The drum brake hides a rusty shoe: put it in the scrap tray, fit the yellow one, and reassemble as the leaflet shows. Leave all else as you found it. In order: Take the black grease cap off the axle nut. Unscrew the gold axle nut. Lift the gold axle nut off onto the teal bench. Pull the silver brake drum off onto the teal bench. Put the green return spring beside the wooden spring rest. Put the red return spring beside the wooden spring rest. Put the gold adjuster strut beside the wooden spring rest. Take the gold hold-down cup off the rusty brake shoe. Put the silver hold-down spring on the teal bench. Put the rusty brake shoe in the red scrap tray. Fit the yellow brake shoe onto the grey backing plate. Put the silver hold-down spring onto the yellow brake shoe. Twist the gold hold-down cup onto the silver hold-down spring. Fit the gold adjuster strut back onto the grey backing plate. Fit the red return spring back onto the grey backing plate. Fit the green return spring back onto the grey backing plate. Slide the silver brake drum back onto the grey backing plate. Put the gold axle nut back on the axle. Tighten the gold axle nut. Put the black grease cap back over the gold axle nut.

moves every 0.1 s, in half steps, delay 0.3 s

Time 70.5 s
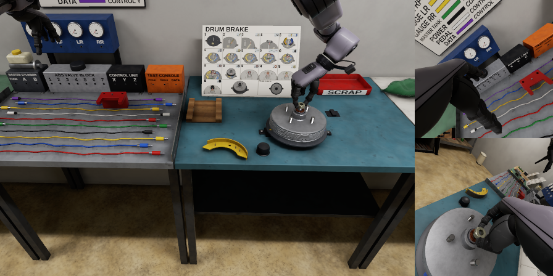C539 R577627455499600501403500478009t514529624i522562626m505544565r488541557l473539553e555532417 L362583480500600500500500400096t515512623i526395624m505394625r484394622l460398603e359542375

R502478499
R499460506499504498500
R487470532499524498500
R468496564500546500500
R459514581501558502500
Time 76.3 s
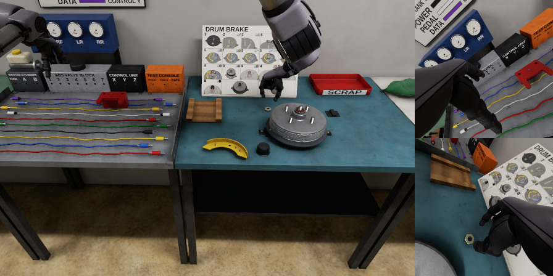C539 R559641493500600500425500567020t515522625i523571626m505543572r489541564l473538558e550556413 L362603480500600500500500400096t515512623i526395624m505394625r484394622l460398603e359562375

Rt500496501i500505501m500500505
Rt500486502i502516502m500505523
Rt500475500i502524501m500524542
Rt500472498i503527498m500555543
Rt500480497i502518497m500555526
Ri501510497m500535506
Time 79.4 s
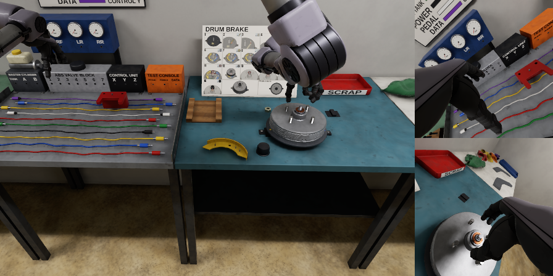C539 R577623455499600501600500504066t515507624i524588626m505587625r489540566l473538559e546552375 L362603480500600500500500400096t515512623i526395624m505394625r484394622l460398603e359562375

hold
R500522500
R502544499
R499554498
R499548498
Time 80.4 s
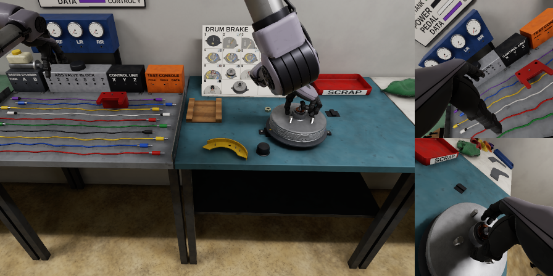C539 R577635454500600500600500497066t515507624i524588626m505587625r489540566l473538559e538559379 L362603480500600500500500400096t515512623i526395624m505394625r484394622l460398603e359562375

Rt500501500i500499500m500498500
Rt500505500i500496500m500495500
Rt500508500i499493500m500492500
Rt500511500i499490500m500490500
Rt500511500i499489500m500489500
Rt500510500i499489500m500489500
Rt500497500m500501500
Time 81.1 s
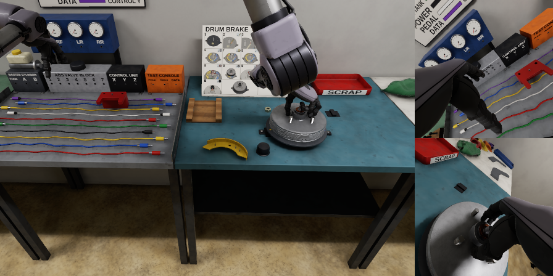C539 R577636454500600500600500497057t515511624i524584626m505582625r489540566l473538559e538559379 L362603480500600500500500400096t515512623i526395624m505394625r484394622l460398603e359562375

Rt502523494i499489497m500489496r500500499l500500499
Rt505547482i498478493m500478491r500500497l500500497
Rt508561466i497469488m500470486
R502500499t507558468i497468488r500500497l500500498
R502500499t508559466i497465487m500467485r500500497l500500498
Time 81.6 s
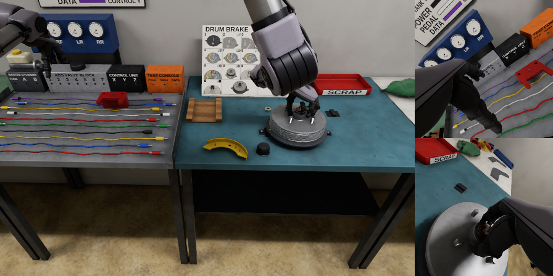C539 R577636454500600500600500497043t515516625i523574626m505575625r489541566l473538559e538559379 L362604480500600500500500400096t515512623i526395624m505394625r484394622l460398603e359562375

Rl500500498
Rr500500497l500500498
hold
Rt509560464r500501497l500501498
R500494497
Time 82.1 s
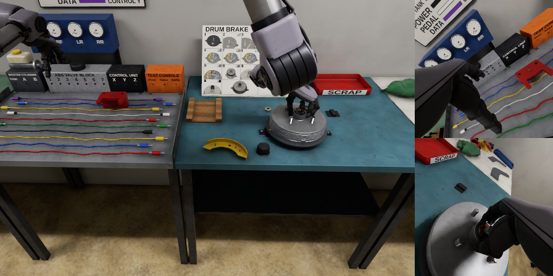C539 R577636454500600500600500497040t515519624i523574625m505574625r489541561l473538555e538559379 L362603480500600500500500400096t515512623i526395624m505394625r484394622l460398603e359562375

R500488497
R502484499500500497500t509560465r500501499l500501498
R501478502
R501474502
R503470500
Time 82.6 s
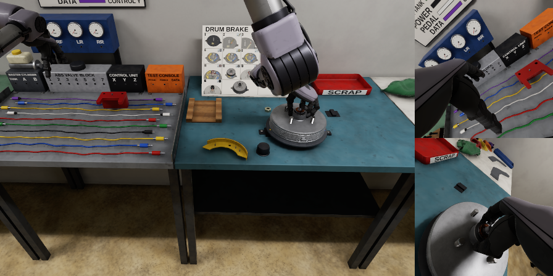C539 R577636454499600500600501497040t514519625i523574625m505574625r488542557l473539552e538559379 L361603480500600500500500400096t515512623i526395624m505394625r484394622l460398603e359562375

R503462500
R503440500
R504428502
R504428505
R504430505
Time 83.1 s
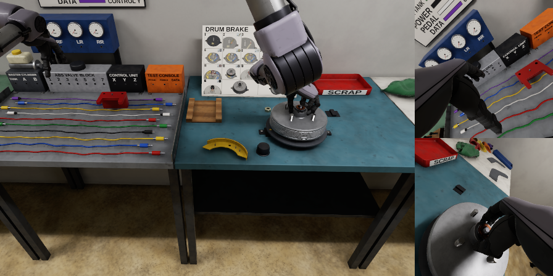C539 R577632454500600500600500497040t514519624i523574625m505574625r488542556l472540551e540557377 L361603480500600500500500400096t515512623i526395624m505394625r484394622l460398603e359562375

R502430503
R504432505
R508438504500498500500
R534458502500492500500
R563480500500484500500
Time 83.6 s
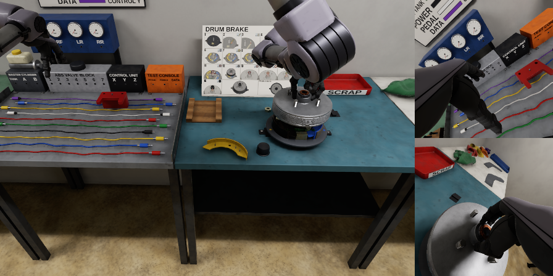C539 R577616454500600500600500497040t513519624i523573625m505574626r488542556l472540551e551548374 L361603480500600500500500400096t515512623i526395624m505394625r484394622l460398603e359562375

R580492500500480500500
R581496501500480500500
R581502501499480498500
R578506504499482498500
R575514503500482500500
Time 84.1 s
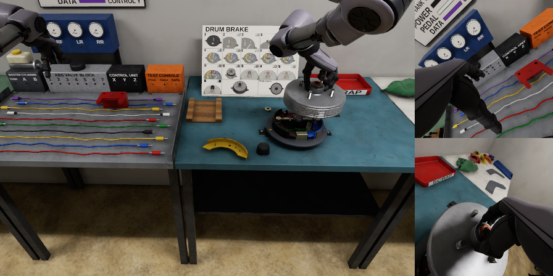C539 R588609453500600500600500507040t513519624i523573625m505574626r488542556l472540551e572524378 L361603480500600500500500400096t515512623i526395624m505394625r484394622l460398603e359562375

R574522504500482500500
R568532501499484498500
R566540500499484498500
R567538502500484497500
R570538502500484497500
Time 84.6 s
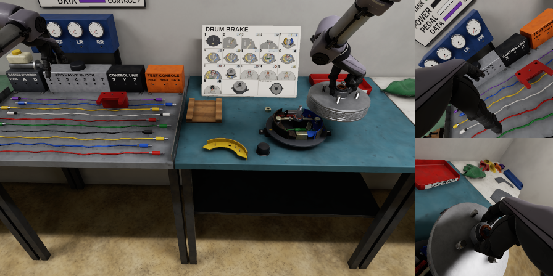C539 R608613453500600500597500524040t512519624i523573625m505574626r488542556l472540551e581508387 L362603480500600500500500400096t515512623i526395624m505394625r484394622l460398603e359562375

R567538502500484497500
R565536503502484499500
R568536501502482499500
R566534500499484498500
R555532503499488498500t510559466i497467487r500501499l500501500
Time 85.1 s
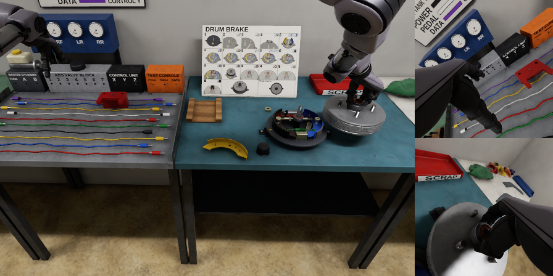C539 R624627452500600500593500538040t512519624i523573625m505574626r488542556l472540551e569532384 L361603480500600500500500400096t515512623i526395624m505394625r484394622l460398603e359562375

R539524505500490497500
R522510506
hold
hold
hold
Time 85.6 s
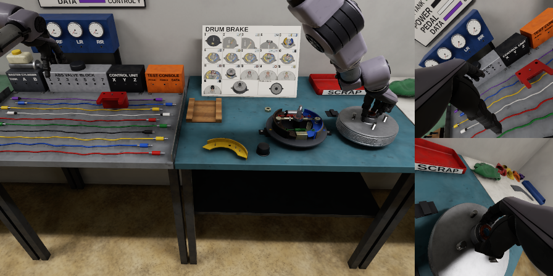C539 R638638452499600500587501549039t511519624i523573625m505575626r488543556l472540551e562545399 L361603480500600500500500400096t515512623i526395624m505394625r484394622l460398603e359562375

R509498508498500497500
R508510514494500495500
R506512515t514558468i497468488
R506508508
R510504503
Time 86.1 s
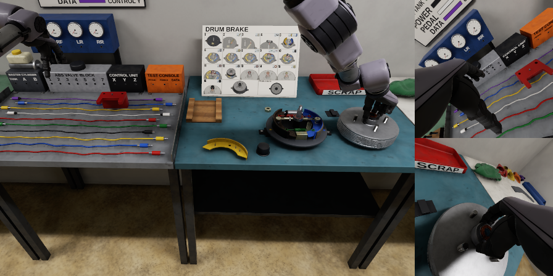C539 R639640452501600499587500550039t509519624i523572625m505575626r488543556l472540551e561547403 L361603480500600500500500400096t515512623i526395624m505394625r484394622l460398603e359562375

R507502502
R505500504t512558468i497469488m500468485
hold
hold
Rt512557469m500469485
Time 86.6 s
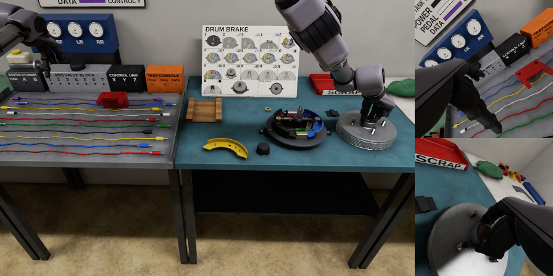C539 R640644454502600497587500550039t510519624i523572625m505575626r488543556l472540551e558550412 L361603480500600500500500400096t515512623i526395624m505394625r484394622l460398603e359562375

R501508502t509547480i498476492m500475490
R501506502t503517497i499492499m500491498
Rt500501500i500501500m500501500
Rt500501500i500502500
Rt500501500m500501500
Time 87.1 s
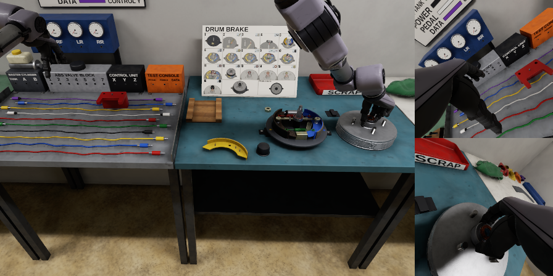C539 R640644454502600497587500550040t510518624i523572625m505574626r488543556l472540551e558550415 L361604480500600500500500400096t515512623i526395624m505394625r484394622l460398603e359562375

Rt500501500i500501500m500501500
Rt500499499i500503500m500503500
R499500498t502496499i501507500m500506500r500499503l500499502
R499496498t504494500i501511500m500510500r500497506l501498505
R502482499i501511500m500511499r500497506l501497505
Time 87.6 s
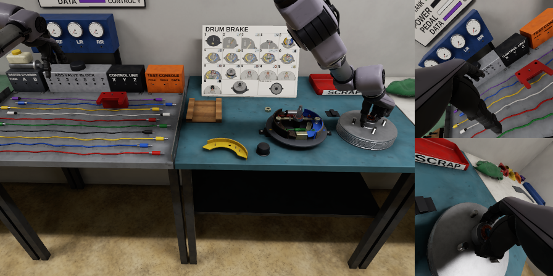C539 R640644454502600497586499550045t510515624i523574625m505577626r488543556l472540551e558550416 L362604480500600500500500400096t515512623i526395624m505394625r484394622l460398603e359562375

R502466499t503498501i500504500m500504499r500498506l500498505
R499460498t501500500i500499500m500499499r500500505l500499504
R497466500t501501500i500497500m500496500l500500503
R498480501t501501500i500497500m500496500
Rm500497500
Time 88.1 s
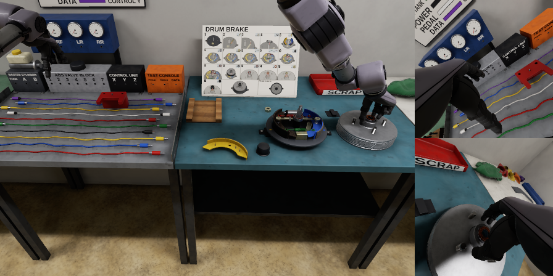C539 R640641454502600497587500550063t514510624i524587625m505588625r489540562l473537556e560548408 L362603480500600500500500400096t515512623i526395624m505394625r484394622l460398603e359562375

Rt500501500m500498500
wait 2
Rt500498501i500503501m500495499
Rt500491501i501510501m500479489
Rt500483500i501517500m500466471
Rt501481498i502517498m500469456
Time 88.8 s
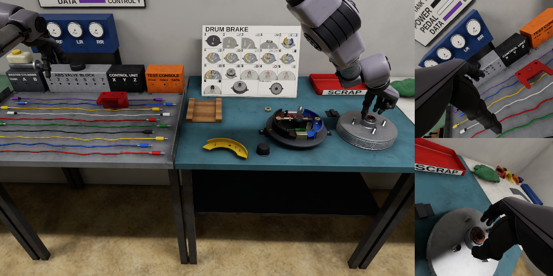C539 R640636454502600497587499550056t515511624i524583625m505583625r489540566l473537559e562545401 L362604480500600500500500400096t515512623i526395624m505394625r484394622l460398603e359562375

Rt500486498i501511498m500484463
Rm500498483
Rm500499494
hold
R500496500t500501500i499494501m500499498
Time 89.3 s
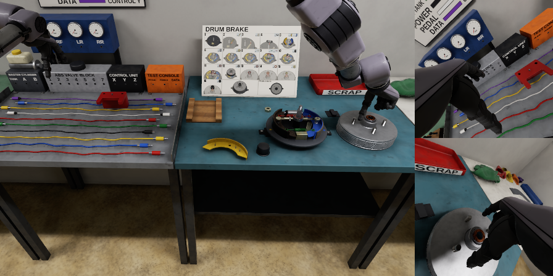C539 R640636454502600497587500550068t515490624i526603625m505544581r489540566l473537559e562545401 L362604480500600500500500400096t515512623i526395624m505394625r484394622l460398603e359562375

R500470500t500505501i499491501
R492448499500504500500t500508501i499489501
R457462490500514500500t500510501i499490499
R415496484501526502500t500510500i499490494
R390512478503534500500t500510496i499490489
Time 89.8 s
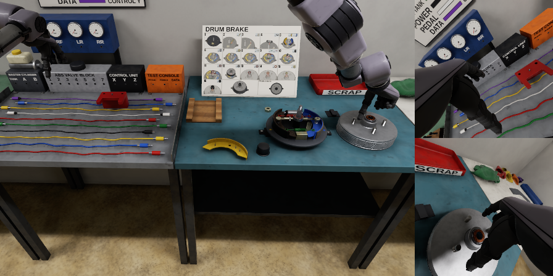C539 R640634454502600497587499550066t515490623i525599626m505543575r489540566l473537559e564544398 L361603480500600500500500400096t515512623i526395624m505394625r484394622l460398603e359562375

R389512479503536500500t500510491i499491487
R390510478503536500500t500510487i500496493
R391512479502536503500t500508489i500496495
R393514478502536503500
R393512478501536502500t500502500i500497499
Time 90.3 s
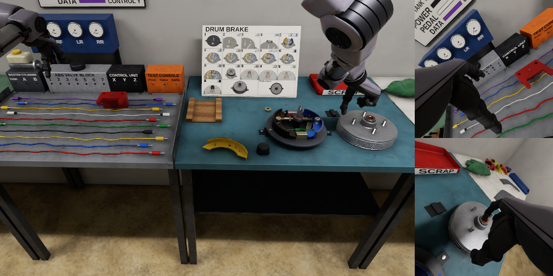C539 R620630450503600498596498529040t515507620i524580615m505544575r489540566l473537559e565537382 L362604480500600500500500400096t515512623i526395624m505394625r484394622l460398603e359562375

R391512479501536502500t501511499i499489496m500500497r500500498l500500499
R397512480501534502500t500501499i500499499m500500499r500499500l500500501
R418514484501526502500t500499497i500503500
R443516491498518501500t500496499m500500501r500500501l500500501
R471512495498510501500m500500501
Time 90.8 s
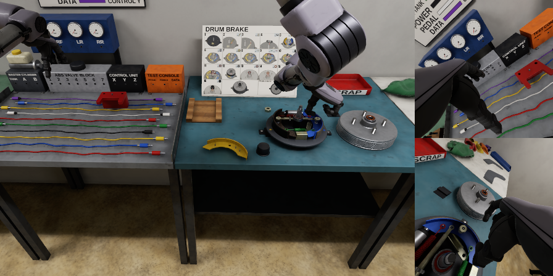C539 R591633444502600500600498496026t516517611i523573609m505544574r489541565l473537559e551547373 L362603480500600500500500400096t515512623i526395624m505394625r484394622l460398603e359562375

hold
hold
hold
R499520498
R498540497501498502500
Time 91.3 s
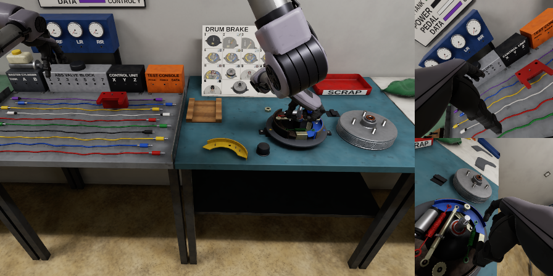C539 R578636441501600500598499481028t516517609i524576609m505543574r489540566l473537560e539555372 L362603480500600500500500400096t515512623i526395624m505394625r484394622l460398603e359562375

R496546498
R497538500
R498528501
R500518500
hold
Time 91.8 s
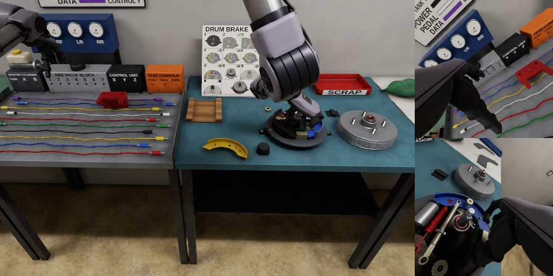C539 R577642441500600500598500482028t516517609i524576609m505543574r489540566l473537560e536558374 L362603480500600500500500400096t515512623i526395624m505394625r484394622l460398603e359562375

hold
hold
Rt500504499i500499500
Rt500507499i500495500
Rt500507500i499492500
Rt500504500i499490500
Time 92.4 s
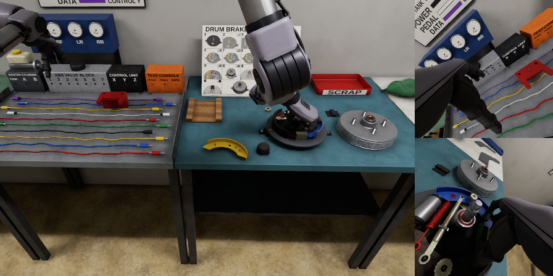C539 R577646441500600500598500482028t516517609i524576609m505543574r489540566l473537560e534560375 L362604480500600500500500400096t515512623i526395624m505394625r484394622l460398603e359562375

Rt500498500i500500501
Rt500502499i500498499m500500499l500500499
Rt501503499m500500497r500500498l500500498
Rt501505499i500496498r500500497l500500497
Rm500500497r500500497
